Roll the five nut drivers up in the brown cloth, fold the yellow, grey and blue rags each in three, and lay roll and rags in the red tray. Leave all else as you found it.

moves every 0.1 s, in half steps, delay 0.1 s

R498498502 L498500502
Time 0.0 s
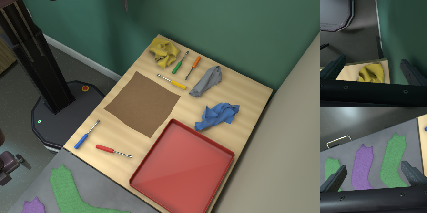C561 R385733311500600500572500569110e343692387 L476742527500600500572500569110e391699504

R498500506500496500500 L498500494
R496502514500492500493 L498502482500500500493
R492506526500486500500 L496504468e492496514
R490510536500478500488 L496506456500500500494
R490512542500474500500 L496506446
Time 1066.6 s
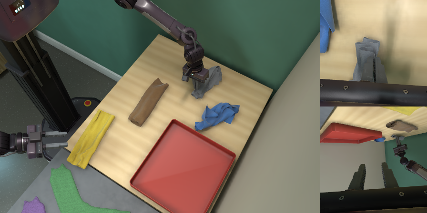C561 R420743351593531521478500598032e311681382 L550782433518597486422523558002e473682474

L498480500486504484500
L498482500486506484500
L500484500488506486500
L500484498488506486500
L500486500490504488500
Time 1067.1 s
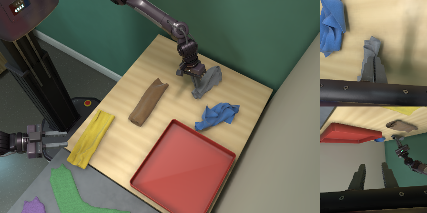C561 R420743351593531521478500598032e311681382 L550777432532591473430541558002e464689486

L498490500494502492500
hold
hold
hold
hold
hold
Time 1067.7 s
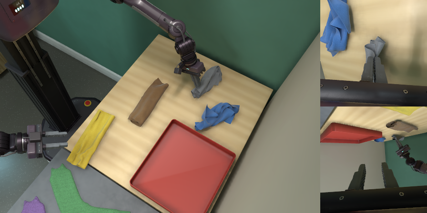C561 R421743351593531521478500598032e311681382 L550776432536588469433547557002e461690490

L500500502
hold
hold
hold
L500484502496502496500
L502466506490502490500
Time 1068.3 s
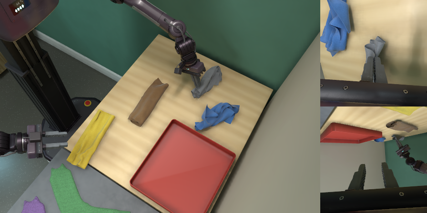C561 R421743351593531521478500598032e311681382 L551776432536588469433547557002e462690490

L504448512486502484500
L504432514482502480500e472500556
L504422514480504476500e469496560
L504416510478504476500e466498554
L502412504478504478500e468498546
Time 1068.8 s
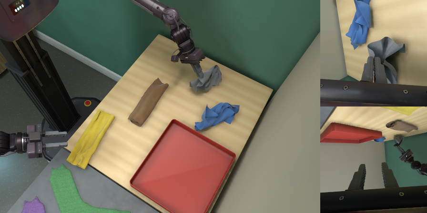C561 R420743351593531521478500598032e311681382 L552759435549575456444566550002e454690503

L500412502480506480500e474494540
R498500500 L496410500484506484500e478490536
L492406500486506486500
L492406500488506486500
L490408498488506488500
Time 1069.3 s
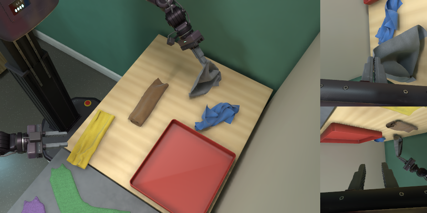C561 R420743351593531521478500598032e311681382 L552734436558558443458581541002e447688514

L488416496486506488500
L486422496486506488500
L480430492490508492500e494490520
L474436486492512494500e500488520
L462440474492512496500
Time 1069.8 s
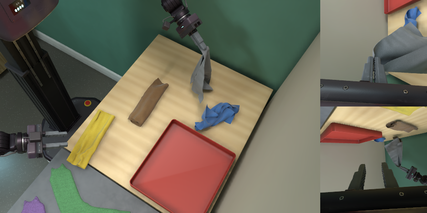C561 R420743351593531521478500598032e311681382 L548713434558547434469589535002e443686520

L450442464494512498500
L440446453494512498500
L432450445494512498500
L429456441494514498500
L429462441494514496500
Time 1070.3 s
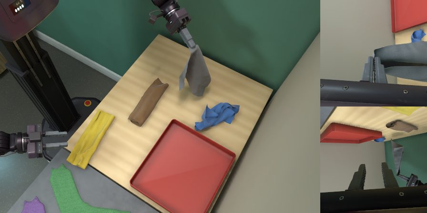C561 R420743351593531521478500598032e311681382 L533698422551541425475591533002e441686521

L430470443492512498500e488506494
L432478445494512498500
L436482447494514498500
L436484447494514500500
L436486449496514500500
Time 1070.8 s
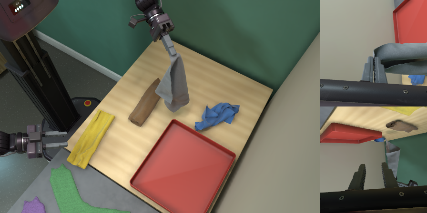C561 R420743351593531521478500598032e311681382 L515692406542536417480593530002e438688519

L434488449496514500500
L432488447496514500500
L432490445496514500500
L432490443496514500500
L432492445496514500500
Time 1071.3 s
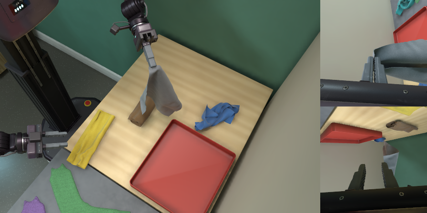C561 R420743351593531521478500598032e311681382 L497689391531533411484594529002e436692514

L436494447496512500500
L440496451496512500500
L452498464498510500500
L468498476498506500500
L484498490
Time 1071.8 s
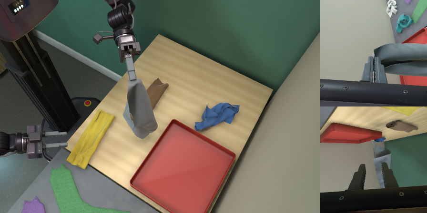C561 R420743351593531521478500598032e311681382 L482688378521531407487595529002e435696506

L494498500500502500500
hold
hold
hold
hold
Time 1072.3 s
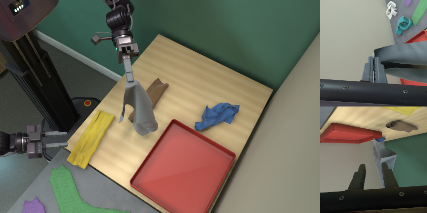C561 R420743351593531521478500598032e311681382 L481688377520531407487595529002e435696505

hold
hold
hold
hold
hold
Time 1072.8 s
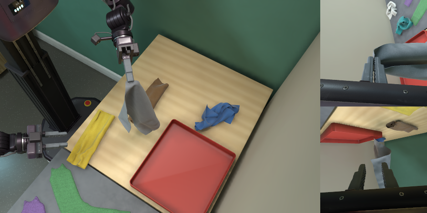C561 R420743351593531521478500598032e311681382 L481688377520531407487595529002e435696505

hold
hold
hold
hold
hold
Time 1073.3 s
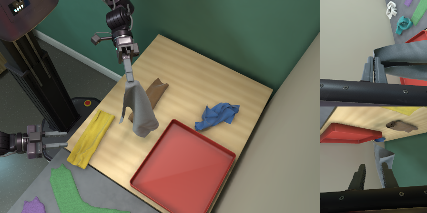C561 R420743351593531521478500598032e311681382 L481688377520531407487595529002e435696505

hold
hold
hold
hold
hold
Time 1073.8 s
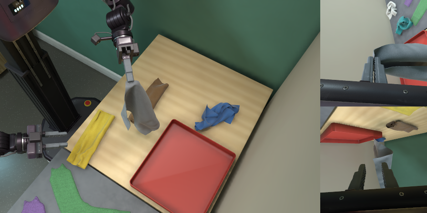C561 R420743351593531521478500598032e311681382 L481688377520531407487595529002e435696505

hold
hold
hold
hold
hold
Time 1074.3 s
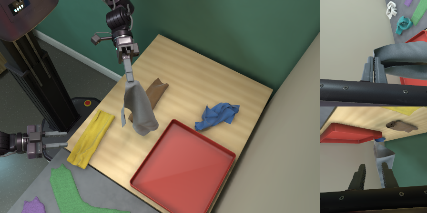C561 R420743351593531521478500598032e311681382 L481688377520531407487595529002e435696505

hold
hold
hold
hold
hold
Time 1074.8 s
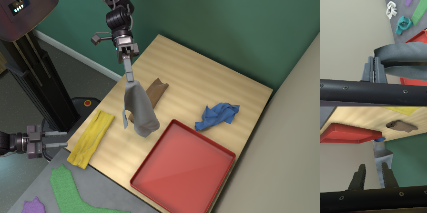C561 R420743351593531521478500598032e311681382 L481688377520531407487595529002e435696505

hold
hold
hold
hold
hold
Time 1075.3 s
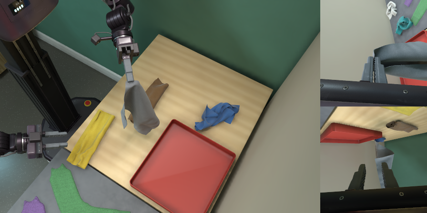C561 R420743351593531521478500598032e311681382 L481688377520531407487595529002e435696505

hold
hold
hold
hold
hold
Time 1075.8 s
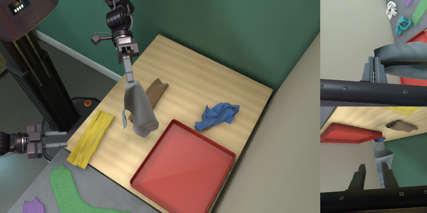C561 R420743351593531521478500598032e311681382 L481688377520531407487595529002e435696505

hold
hold
hold
hold
hold
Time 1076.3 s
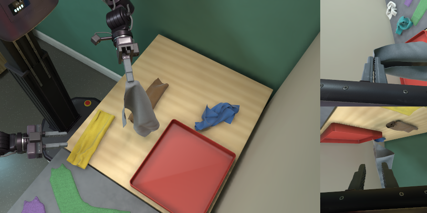C561 R420743351593531521478500598032e311681382 L481688377520531407487595529002e435696505

hold
hold
hold
hold
hold
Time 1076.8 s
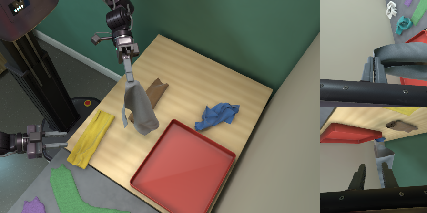C561 R420743351593531521478500598032e311681382 L481688377520531407487595529002e435696505

hold
hold
hold
hold
hold
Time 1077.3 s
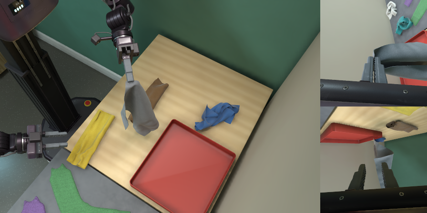C561 R420743351593531521478500598032e311681382 L481688377520531407487595529002e435696505

hold
hold
hold
hold
hold
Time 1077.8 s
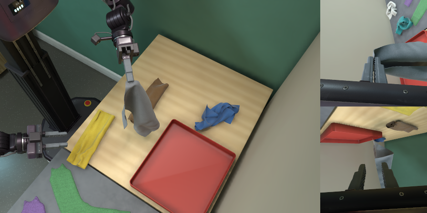C561 R420743351593531521478500598032e311681382 L481688377520531407487595529002e435696505

hold
hold
hold
hold
hold
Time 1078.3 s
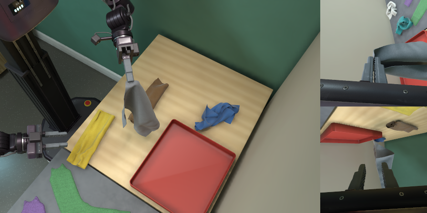C561 R420743351593531521478500598032e311681382 L481688377520531407487595529002e435696505

hold
hold
hold
hold
hold
hold
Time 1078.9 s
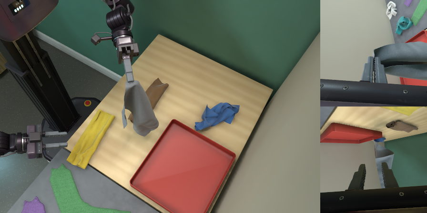C561 R420743351593531521478500598032e311681382 L481688377520531407487595529002e435696505

hold
hold
hold
L498498502498498504500
L498498502498496508500
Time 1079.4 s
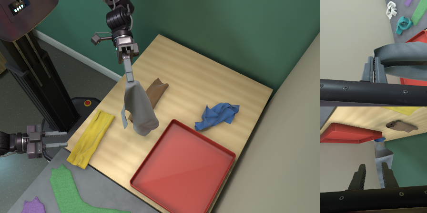C561 R420743351593531521478500598032e311681382 L481688377520531407486595529002e435696505

L498500502496492512500
L500500502494490514500
L498498502494490518500e488504498
L498498504494490520500
L500500504494490520500
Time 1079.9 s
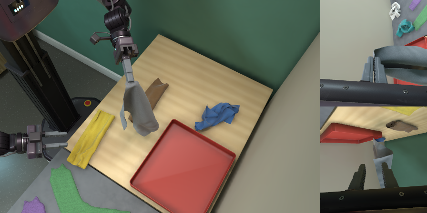C561 R420743351593531521478500598032e311681382 L481688377523530408471593523002e431697504

L500498502494488520500
L500498502496488520500
L498498502496488520500
L498498502494488520500
L498498502494488520500
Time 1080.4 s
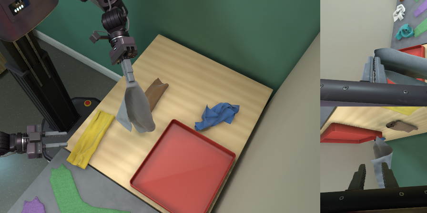C561 R420743351593531521478500598032e311681382 L481688377528531409452586514002e426698502

L500500502494488520500
L500500502494490520500
L500498502494490520500
L500498504494488520500
L498498504494488520500
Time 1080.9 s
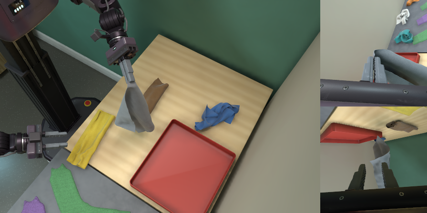C561 R420743351593531521478500598032e311681382 L481688377531531410435576504002e420699498

L498498502494488520500
L498498502494488522500
L500500502494488520500
L500500504494490518500
L500500504496492518500
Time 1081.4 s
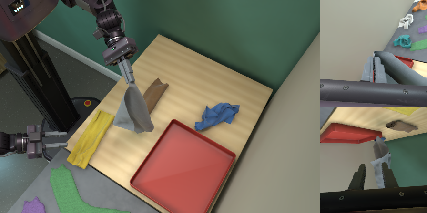C561 R420743351593531521478500598032e311681382 L481688377535533412422562492002e414700495

L500498504496492514500
L500498502498494508500
L498498502498498504500
hold
hold
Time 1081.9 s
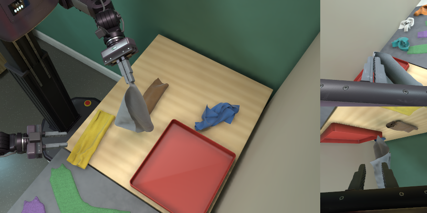C561 R420743351593531521478500598032e311681382 L481688377536534413417554486002e411700492

hold
hold
hold
hold
hold
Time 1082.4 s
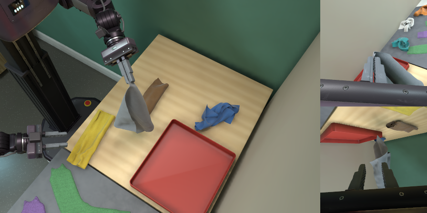C561 R420743351593531521478500598032e311681382 L481688377536534413417554486002e411700492

hold
hold
hold
hold
hold
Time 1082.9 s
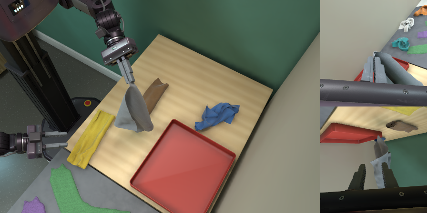C561 R420743351593531521478500598032e311681382 L481688377536534413417554486002e411700492

hold
hold
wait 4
L500498506
hold
hold
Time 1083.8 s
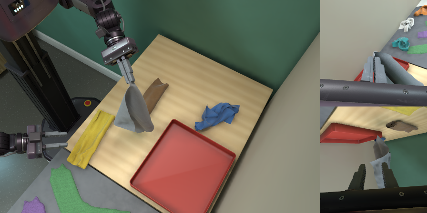C561 R420743351593531521478500598032e311681382 L481688377536534413417554486002e411700492

hold
hold
hold
hold
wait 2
L500498502502502496500
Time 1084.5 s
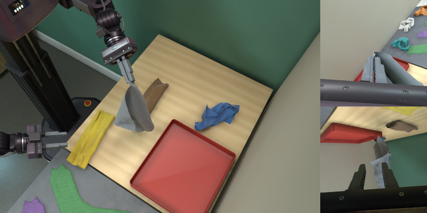C561 R420743351593531521478500598032e311681382 L481688377536534413417554486002e411700493

L502498502504506490500
L502500500506510482500
L504500500508514478500
L504498502510516474500
L504498502510518472500
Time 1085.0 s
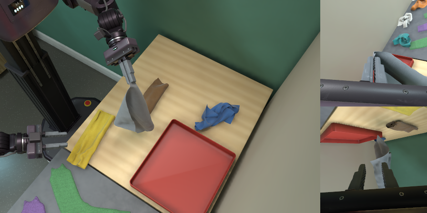C561 R420743351593531521478500598032e311681382 L482688377533534412425566497002e416700494

L504498500510518470500
L504500500510518470500
L502498500510518470500
L504498500512518470500
L504498500512518470500e550492510
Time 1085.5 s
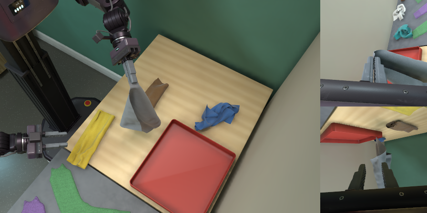C561 R420743351593531521478500598032e311681382 L483688376528534410447584516002e426699497

L504500498510518472500
L504500498510518472500
L502498500512520470500
L504498500512518470500
L504500500510518472500
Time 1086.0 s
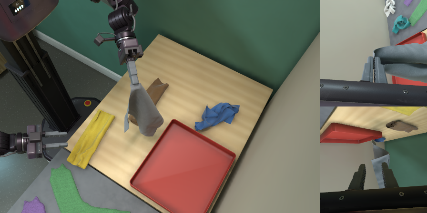C561 R420743351593531521478500598032e311681382 L485688375522538410477592533002e438697499

L502500500510518472500
L504498500510518470500
L504498498510518470500
L504498498512518472500
L504498500512518472500
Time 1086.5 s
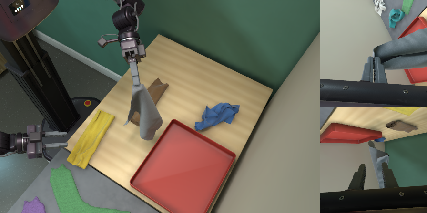C561 R420743351593531521478500598032e311681382 L486688374518542411508590543002e448694500

L504498500510518470500
L502498500510518472500
L502498500510516476500
L502500500508512480500
L500500500504508486500
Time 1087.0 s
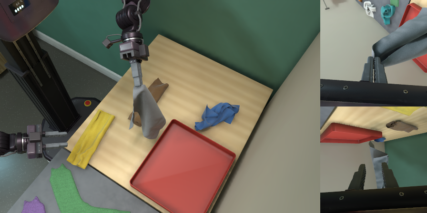C561 R420743351593531521478500598032e311681382 L488688373515547413537579549002e457690499

hold
hold
L498498502500500498500
hold
Le510492504
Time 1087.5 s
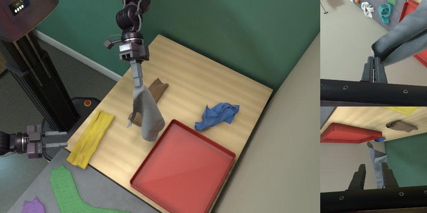C561 R420743351593531521478500598032e311681382 L488688373515547413542576549002e458690499

Le532474520
Le550454530
Le556444532
Le554442528
Le550442522
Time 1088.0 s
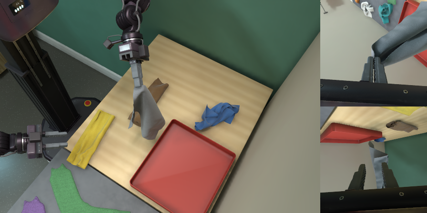C561 R420743351593531521478500598032e311681382 L488688373515547413542576549002e467681505

Le546442518
Le542442514
Le536444508
Le534444506
Le530446502
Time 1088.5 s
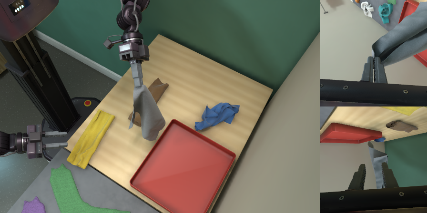C561 R420743351593531521478500598032e311681382 L488688373515547413542576549002e479666510

Le528450500
Le526450498
Le522452496
Le520452494
Le520454492
